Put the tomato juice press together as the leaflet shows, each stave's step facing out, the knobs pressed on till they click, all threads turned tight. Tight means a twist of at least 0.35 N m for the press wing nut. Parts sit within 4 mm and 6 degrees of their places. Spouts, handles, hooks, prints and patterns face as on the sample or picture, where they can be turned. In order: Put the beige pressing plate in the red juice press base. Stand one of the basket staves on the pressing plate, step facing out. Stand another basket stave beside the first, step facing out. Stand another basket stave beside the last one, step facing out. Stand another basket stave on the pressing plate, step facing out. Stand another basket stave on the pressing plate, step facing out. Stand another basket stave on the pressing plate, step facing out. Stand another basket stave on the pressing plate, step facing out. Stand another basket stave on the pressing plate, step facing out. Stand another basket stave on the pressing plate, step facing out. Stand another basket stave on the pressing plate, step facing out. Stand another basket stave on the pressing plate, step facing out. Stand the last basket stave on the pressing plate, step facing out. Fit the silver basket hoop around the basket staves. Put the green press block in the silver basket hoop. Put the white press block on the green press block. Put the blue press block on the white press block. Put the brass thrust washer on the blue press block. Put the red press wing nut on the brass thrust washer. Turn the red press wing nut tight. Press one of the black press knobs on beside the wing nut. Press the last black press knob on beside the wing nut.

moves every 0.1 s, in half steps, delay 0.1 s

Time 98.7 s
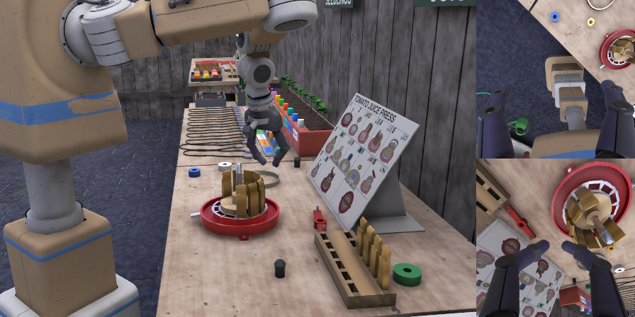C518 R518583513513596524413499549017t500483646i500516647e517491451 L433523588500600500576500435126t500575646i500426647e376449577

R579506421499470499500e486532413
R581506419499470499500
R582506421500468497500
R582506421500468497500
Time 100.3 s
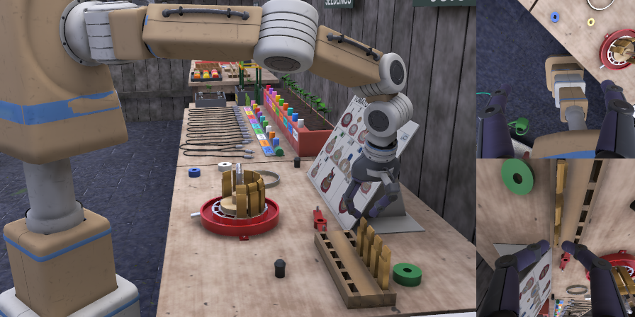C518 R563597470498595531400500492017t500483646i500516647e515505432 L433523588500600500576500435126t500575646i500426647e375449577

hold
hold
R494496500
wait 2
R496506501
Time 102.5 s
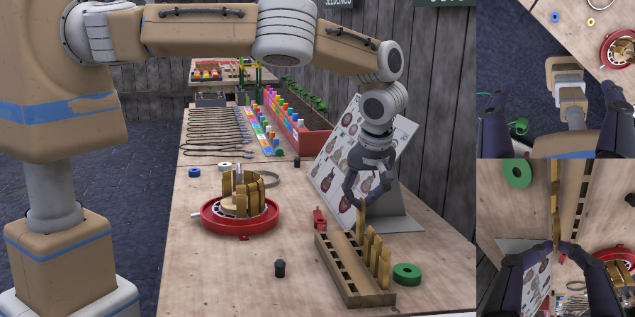C518 R560590472498595531400501494000t500491645i500508646e514503429 L433523588500600500576500435126t500575646i500426647e375449577

R432460547499510501500
R418462558500512503500
R409460566501512501500
R406460569501512501500
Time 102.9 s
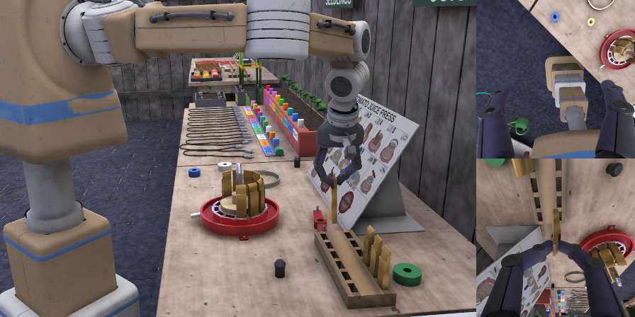C518 R546582483501595531400500502000t500491645i500508646e511502422 L433523588500600500576500435126t500575646i500426647e375449577

R407462567500512503500
R406460569500512503500e512478532
R406460569500512503500e518472543
R406460569501514501500e518466559
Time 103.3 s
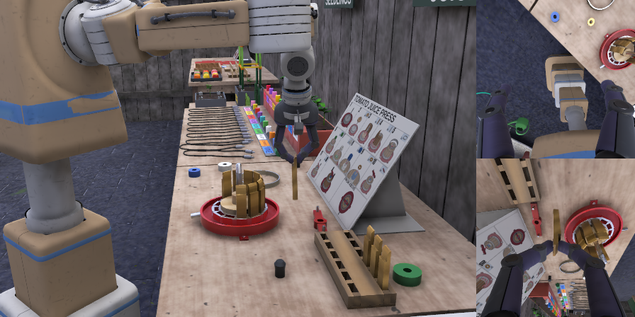C518 R526574498504595531401501511000t500491645i500508646e512499424 L433523588500600500576500435126t500575646i500426647e376449577

R406462569501514501500e520468570
R404460567500512503500e518462586
R404462567501512504500e510458598
R409464566500514503500e501452609
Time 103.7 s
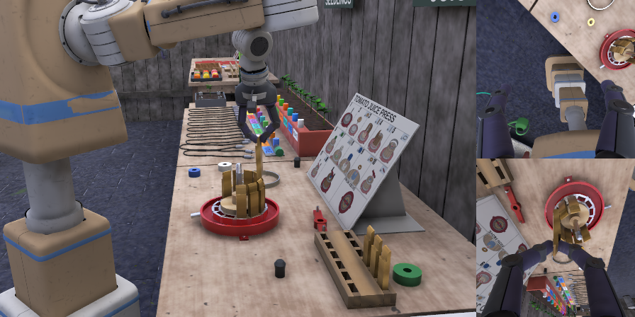C518 R507566513507595530402500521000t500491645i500508646e516491439 L433523588500600500576500435126t500575646i500426647e376448577

R415474561500512503500e494458605
R422488554501510501500
R434510546501510501500
R443530541501510501500
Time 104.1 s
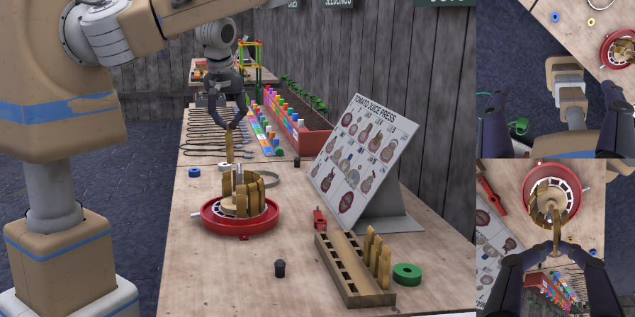C518 R490562526509595530404500529000t500491645i500508646e515482462 L433523588500600500576500435126t500575646i500426647e376449577

R457548530501510501500
R469564520501510501500
R478582512501510501500
R482594510501510501500e495568542
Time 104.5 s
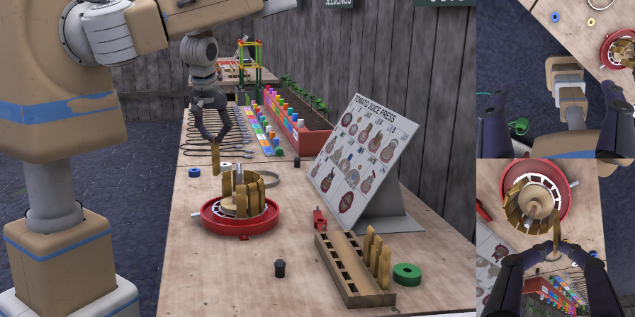C518 R482575532510595529407499536000t500491645i500508646e512487479 L433523588500600500576500435126t500575646i500426647e376449577

R490582509500508500500
R498558507501506499500
R511536506501504499500
R519520507
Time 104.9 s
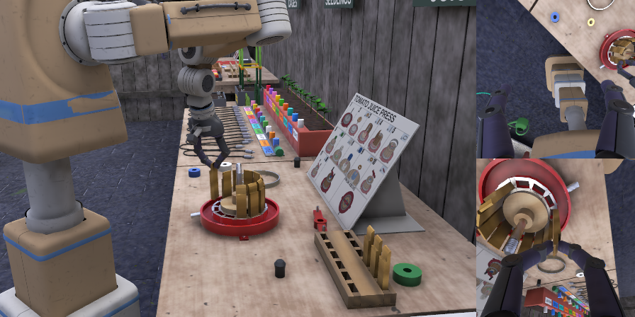C518 R481591534512595529409499542000t500491645i500508646e511500486 L433523588500600500576500435126t500575646i500426647e376449577

R514508504
R503500500
hold
hold
R497498500501500501500
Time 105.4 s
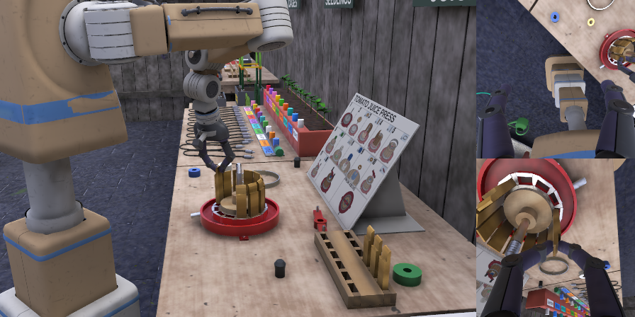C518 R484593535512595529409499542000t500491645i500508646e512502485 L433523588500600500576500435126t500575646i500426647e376448577

R497502503503498503500
R497506503503496503500
R499506501
R499508499
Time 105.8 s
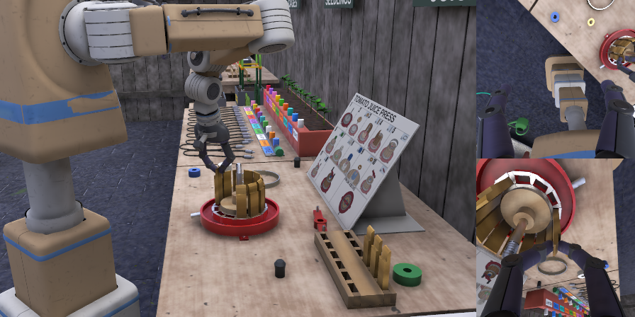C518 R484594536510595530409496541000t500491645i500508646e513504483 L433523588500600500576500435126t500575646i500426647e376449577

R496508498
R497496500
R497496500
hold
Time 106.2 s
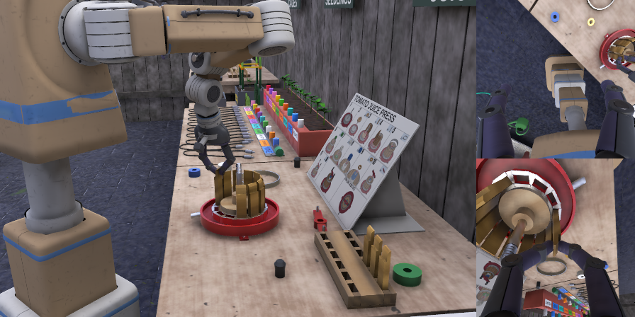C518 R484595536510595530409496540000t500491645i500508646e513504483 L433523588500600500576500435126t500575646i500426647e376449577

hold
hold
hold
R496490498
R497486497
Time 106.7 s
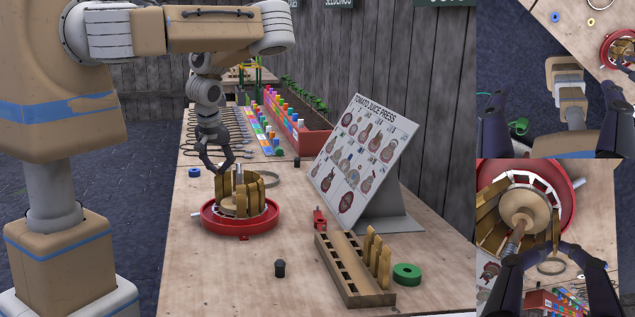C518 R484595536509595530409496540000t500491645i500508646e513504483 L433523588500600500576500435126t500575646i500426647e376449577

R499488499
hold
hold
hold
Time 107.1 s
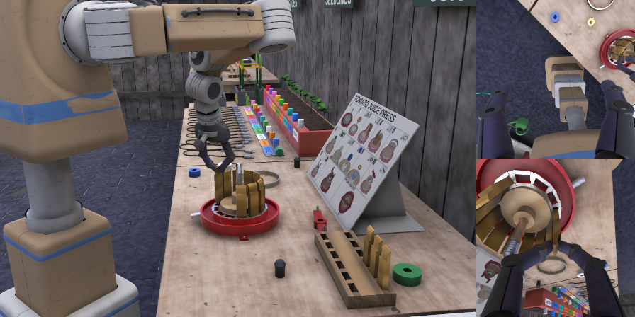C518 R484594536509595530409496540000t500491645i500508646e513503483 L433523588500600500576500435126t500575646i500426647e376449577

R497498500
R496502501503502500500
R497506503503504500500
R497508500
R497508497
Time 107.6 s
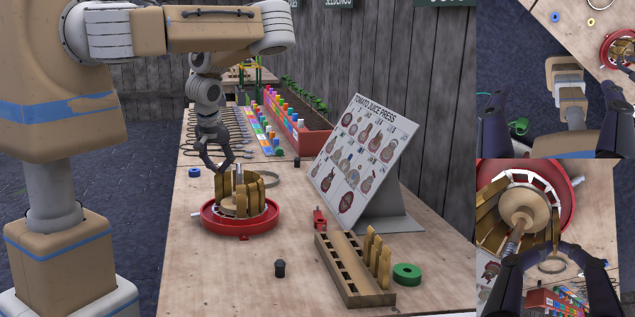C518 R484595536510594531409496542000t500491645i500508646e513504483 L433523588500600500576500435126t500575646i500426647e376449577

R499508499501500499500
R497496500500500500500
hold
hold
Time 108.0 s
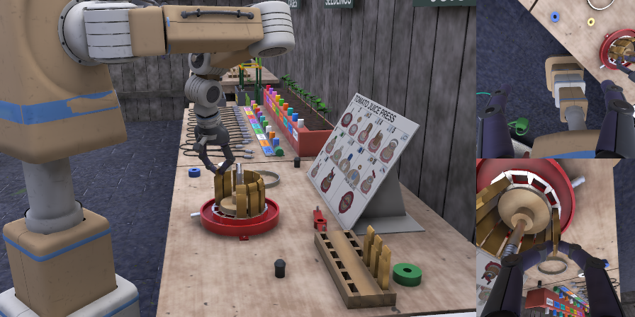C518 R484595536510594532409495542000t500491645i500508646e513505482 L433523588500600500576500435126t500575646i500426647e376449577

hold
hold
hold
R497492500
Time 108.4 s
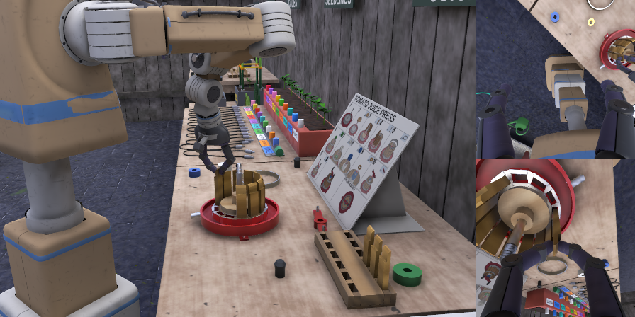C518 R484595536510594531409495542000t500491645i500508646e513505483 L433523588500600500576500435126t500575646i500426647e376449577

R499486499
hold
hold
hold
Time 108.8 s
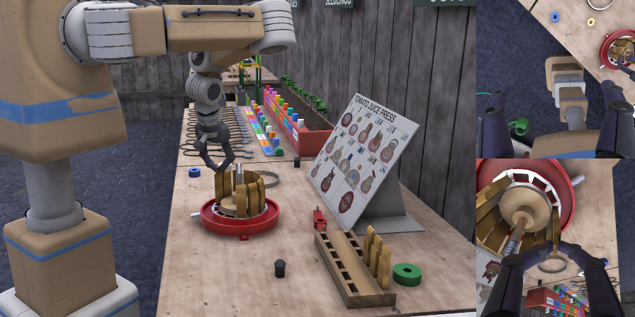C518 R484594536510594531409495542000t500491645i500508646e513504482 L433523588500600500576500435126t500575646i500426647e376449577

hold
hold
hold
R496498498
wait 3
R497496497
R495498494500496500500
R495500494497496500500
R496506496
